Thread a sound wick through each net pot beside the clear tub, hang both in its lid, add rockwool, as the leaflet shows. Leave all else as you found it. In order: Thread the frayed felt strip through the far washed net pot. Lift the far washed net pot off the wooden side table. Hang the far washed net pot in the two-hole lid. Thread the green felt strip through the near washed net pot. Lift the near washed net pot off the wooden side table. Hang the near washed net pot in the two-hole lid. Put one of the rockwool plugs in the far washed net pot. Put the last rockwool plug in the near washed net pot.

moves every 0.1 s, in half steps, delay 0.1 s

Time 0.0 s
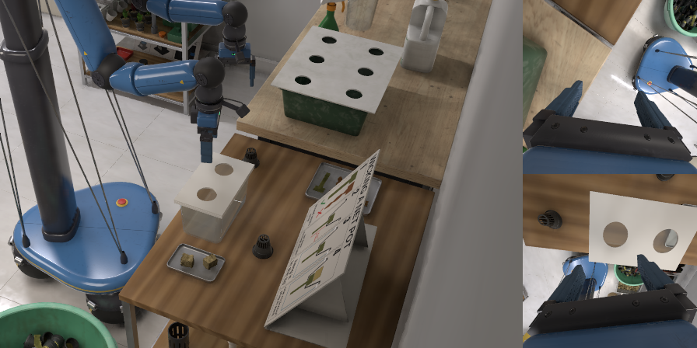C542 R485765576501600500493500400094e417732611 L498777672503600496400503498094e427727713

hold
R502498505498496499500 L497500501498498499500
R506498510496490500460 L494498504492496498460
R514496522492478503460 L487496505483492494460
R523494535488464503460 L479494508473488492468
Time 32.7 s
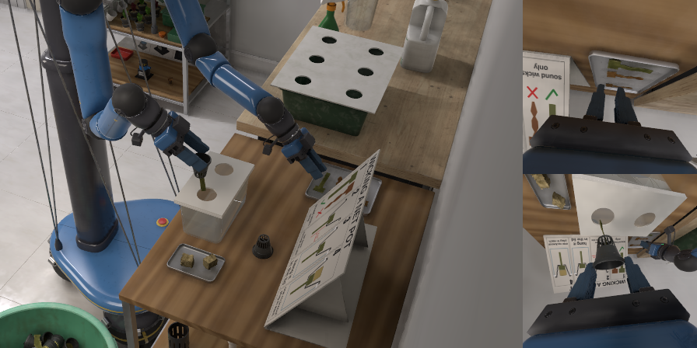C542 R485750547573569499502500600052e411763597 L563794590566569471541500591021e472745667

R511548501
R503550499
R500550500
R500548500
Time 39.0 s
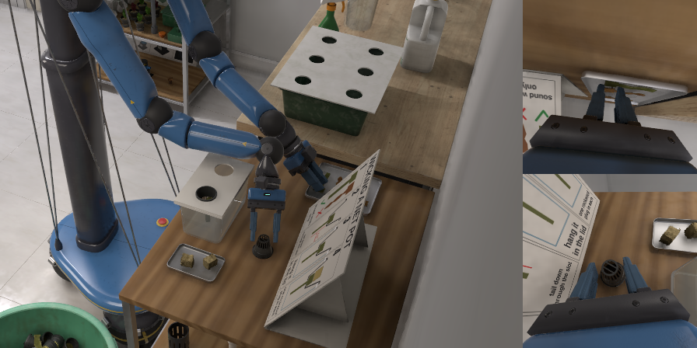C542 R523800527498566425400500502047e448753593 L565806589566569470542500591021e476741664

L498504499500500500497
L500504500500500500509
R500500500
hold
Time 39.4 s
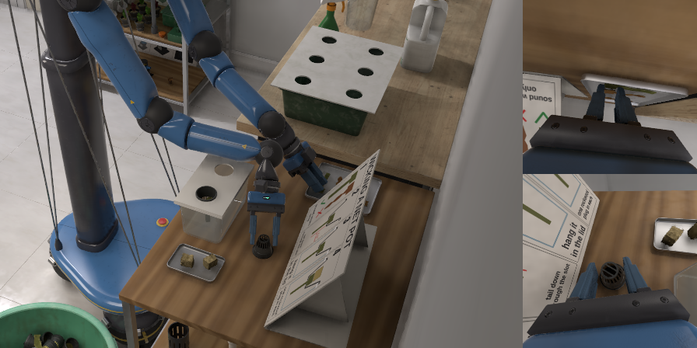C542 R523801526499566425400500502047e448752593 L565806589566569470542500591021e476741664

L499504502501500503500
hold
hold
hold
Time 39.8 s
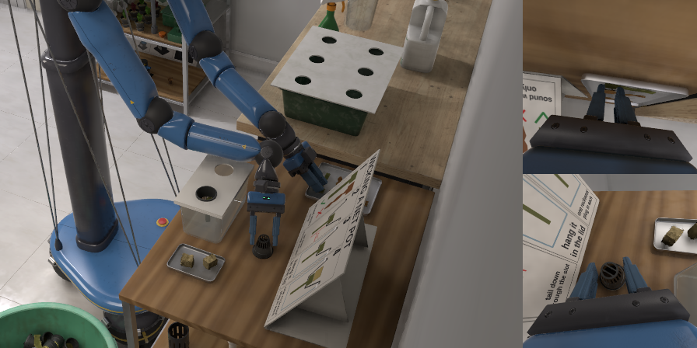C542 R523801526499566425400500502047e448753593 L565806589566569470542500591020e476741664

R500500500500500500497 L499504502500500500490
L499504502500500500490
L499504502502500501490
hold
hold
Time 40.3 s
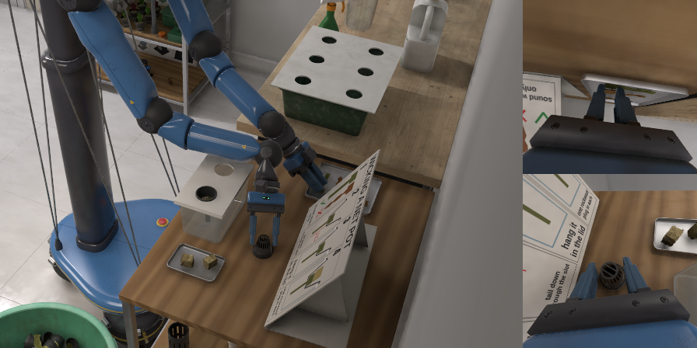C542 R523801526499566425400500502044e448753593 L565806589566569470542500591016e476741664

R500500500500500500497 L499504502499500502495
L499504502499500502495
R500500500500500500497
hold
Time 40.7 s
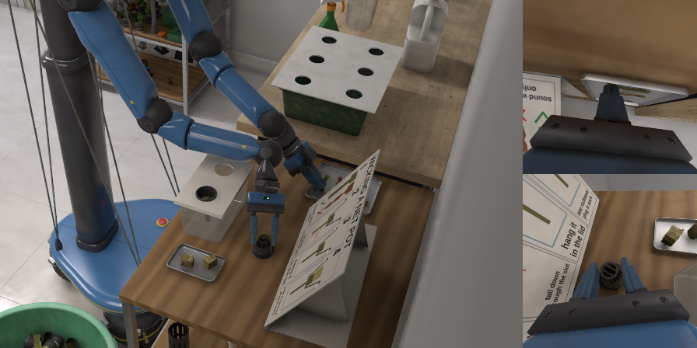C542 R523801526499566425400500502038e447753593 L565806589566569470542500591002e476741664

R501500498500500500497
hold
R500500500
hold
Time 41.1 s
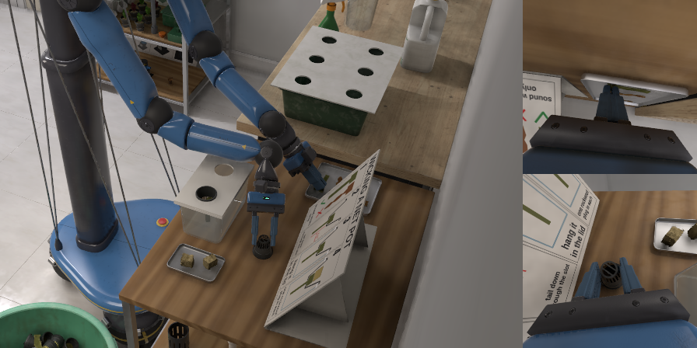C542 R523801526499566425400500502036e448753593 L565806589566569469542500591002e476741664

hold
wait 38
R502492501 L499496502
R502482501 L497486501
R502468501 L498466499
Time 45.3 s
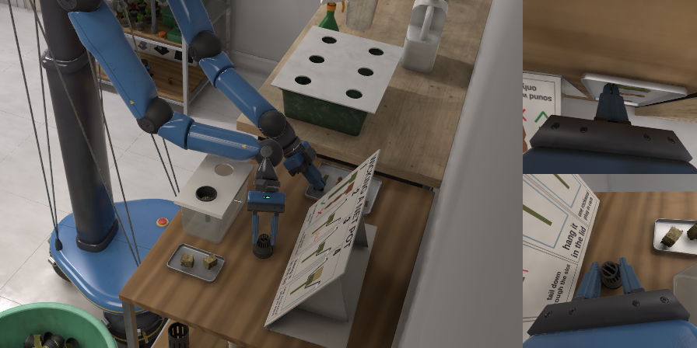C542 R523800526499566425400500502036e447753593 L565805589565569470542500591002e476742664

R503460504504500495500 L500450500
R511462510509500485500 L501436503502502501500
R520470514515502474500 L504426506501504503500
R532476522522502464500 L507420514500508504500
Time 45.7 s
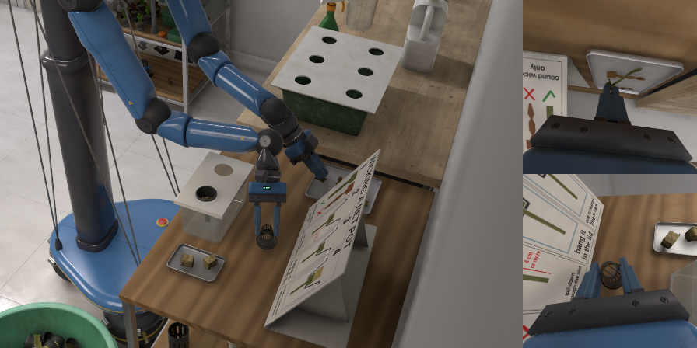C542 R526791528506571430401511503036e446753593 L565791589564570469543500590002e474744667

R540480528528502456500 L508418521499512506500
R543478531528502454500 L504408524497520505500
R545472532527500453500 L495400524496528505500
R546468535528500451500 L488394521495532502500
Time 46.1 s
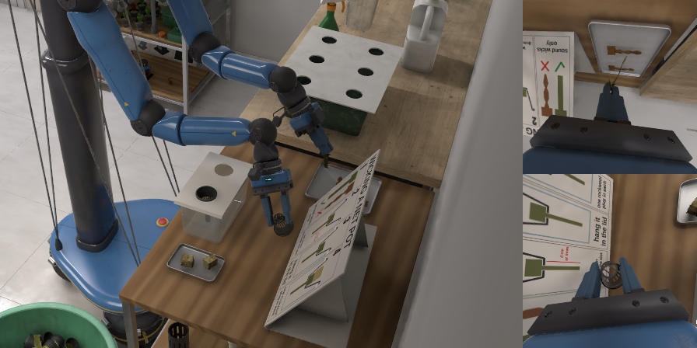C542 R535786535532578446411544510036e442755593 L565771594556572459556504583002e476746672

R546466535528502451500 L483388516496532498500
R544464534527504453500 L481386513502530496500
R544464534527506453500 L480386510509528495500
R543464531529506452500 L479388512517528497500
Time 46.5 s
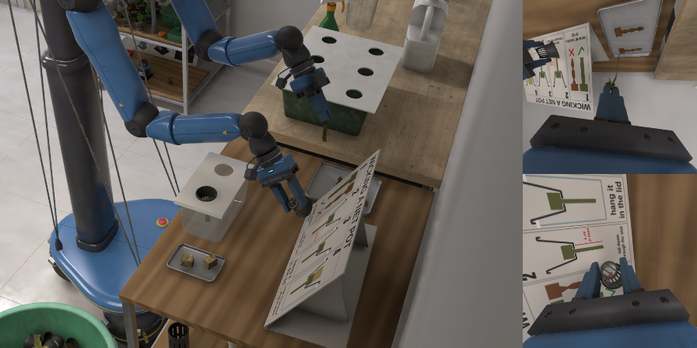C542 R545778543558571460432569525036e438757593 L561746598547571448574501567002e480744673

R541462530529506452500 L477392511522530499500
R536464530528506454500 L473392510522532499500
R533466529530508455500 L467392504520534500500
R530466525532508455500 L459396483508536502500
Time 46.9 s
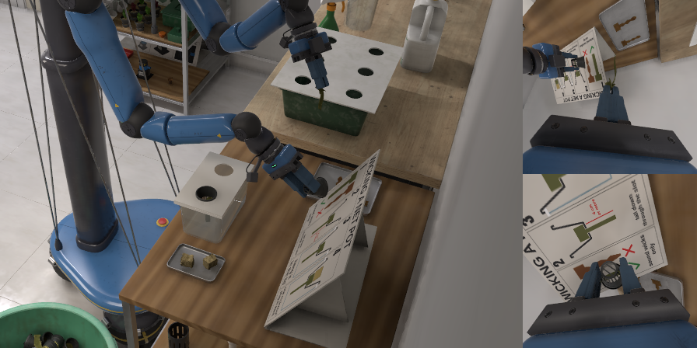C542 R553771549577556469458580543036e436758594 L556725600536578450586492550002e488735667

R526468525532508455500 L453404460495536502500
R520468523532508455500 L452422447483528503500
R517470521531506457500 L458442443476520504500
R512470521531506457500 L470462455480514504500
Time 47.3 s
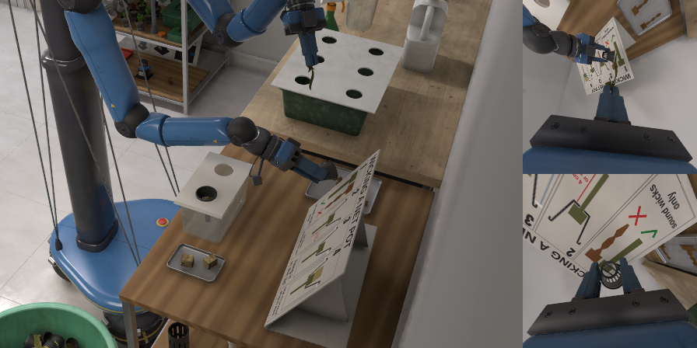C542 R559763554592532476492574567036e431760596 L545705589521573435596497527002e494723660

R509466522532506455500 L483478474487508505500
R502466523530506455500 L493490488
R496464522528506456500 L499498497497500501500
R488458525523504456500 L500500500498500499500
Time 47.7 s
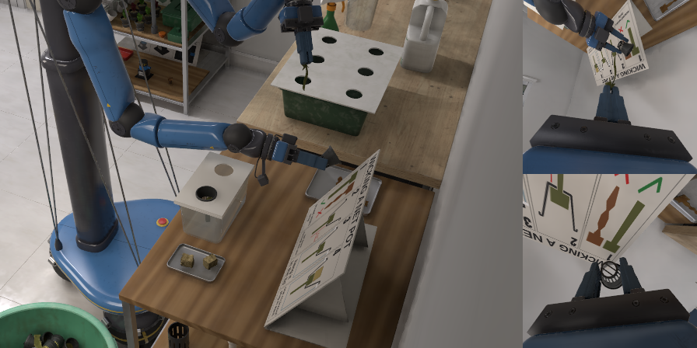C542 R560757559597508476515557581036e428761598 L543702585517570431597500524002e494723659

R482452529518504453500
R479446534514504451500
R477444540510504451500
R477448544509506453500 L499500502
